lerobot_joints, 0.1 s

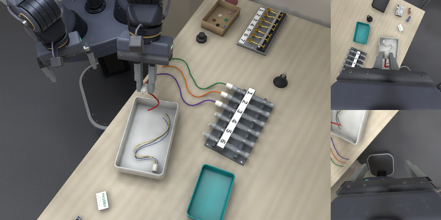R joints -14 19 12 94 -22 78 32, 427 -127 214, 0 0 -100, 0 -100 0, 110. L joints -24 42 0 43 -14 78 -12, 633 40 325, 35 -22 -91, -54 -84 0, 17. Torso joints 444. Camera 1018 -17 899, -47 12 -87, 35 94 -6
{"right_j1.pos": -13.6, "right_j2.pos": 18.7, "right_j3.pos": 11.7, "right_j4.pos": 93.8, "right_j5.pos": -22.4, "right_j6.pos": 77.8, "right_j7.pos": 31.7, "right_grip.pos": 100, "left_j1.pos": -24.0, "left_j2.pos": 42.3, "left_j3.pos": -0.2, "left_j4.pos": 43.2, "left_j5.pos": -13.8, "left_j6.pos": 77.9, "left_j7.pos": -11.7, "left_grip.pos": 15, "t1.pos": 444.3}

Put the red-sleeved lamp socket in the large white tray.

{"right_j1.pos": -13.6, "right_j2.pos": 18.7, "right_j3.pos": 11.7, "right_j4.pos": 93.7, "right_j5.pos": -22.4, "right_j6.pos": 77.8, "right_j7.pos": 31.7, "right_grip.pos": 100, "left_j1.pos": -23.6, "left_j2.pos": 42.1, "left_j3.pos": -0.2, "left_j4.pos": 46.2, "left_j5.pos": -13.8, "left_j6.pos": 75.0, "left_j7.pos": -11.4, "left_grip.pos": 0, "t1.pos": 444.2}
